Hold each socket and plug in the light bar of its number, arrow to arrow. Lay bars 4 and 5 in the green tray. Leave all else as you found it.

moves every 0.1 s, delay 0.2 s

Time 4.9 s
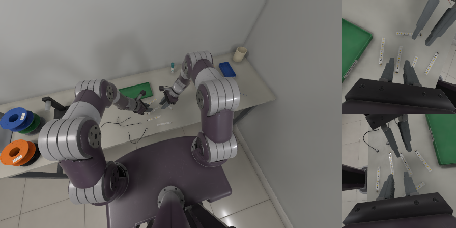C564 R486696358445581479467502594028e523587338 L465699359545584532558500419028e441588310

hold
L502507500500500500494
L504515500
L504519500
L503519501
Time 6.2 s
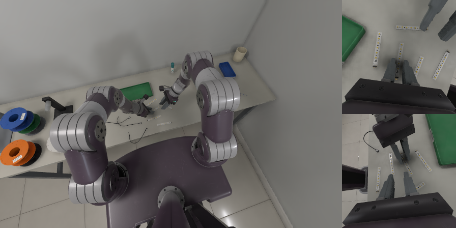C564 R486696358445581479467502594028e523587338 L467711359545584532558500419022e442599313

hold
hold
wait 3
R491503496 L498492496500503500500
R482508493 L495486492500506500500
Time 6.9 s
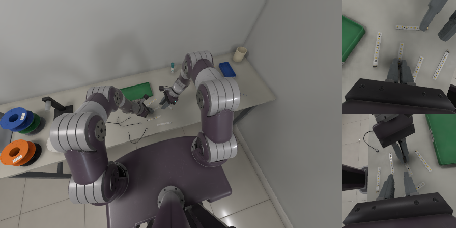C564 R486696358445581479467502594028e523587338 L467711359545584532558500419011e442599313

R478511491 L491486487499509500500
R477511491501500501500 L489490483499512500500
R479510492 L489494483499513500500
R484507494 L491496484498512500500
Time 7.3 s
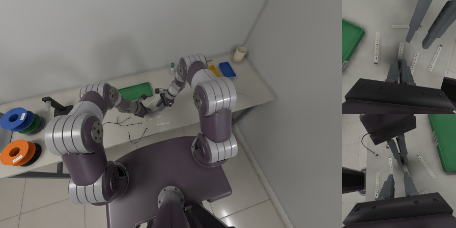C564 R479700356445581479467503594028e519590338 L464706356547584527550500413011e439595312

R491503496 L492496487498510500500
L494497489499508500500
L497498494
hold
